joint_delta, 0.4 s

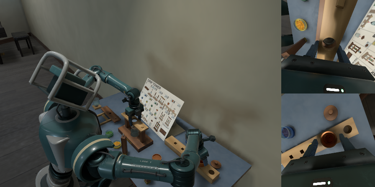R joints 97 53 -112 88 -102 62 -126, 571 -345 80, 33 -9 -94, -26 -97 1, 71. L joints 109 25 -109 103 -76 76 -17, 426 67 148, 0 0 -100, 100 -1 0, 58. Torso joints 282. Base. Camera -98 -717 924, 51 69 -51, 80 -60 -3

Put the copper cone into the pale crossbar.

R476494495490486476508500 L489498493502488489505490 B500500500
